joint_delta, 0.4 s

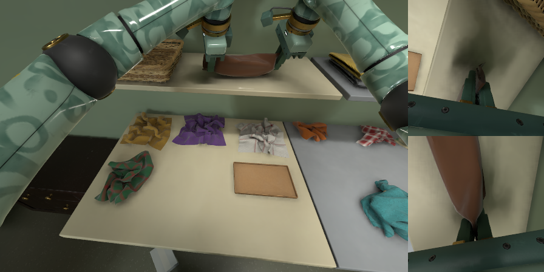R joints 96 15 -55 52 98 -116 -35, 682 -171 1198, 39 8 -92, 89 20 40, 7. L joints 103 1 -72 53 105 -120 10, 637 37 1202, 40 8 -91, 89 18 41, 4. Torso joints 368. Base. Head 6 46. Camera 136 8 1406, 69 7 -72, 10 -100 0

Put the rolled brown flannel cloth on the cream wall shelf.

R489502499505490512495501 L488501498503485514494499
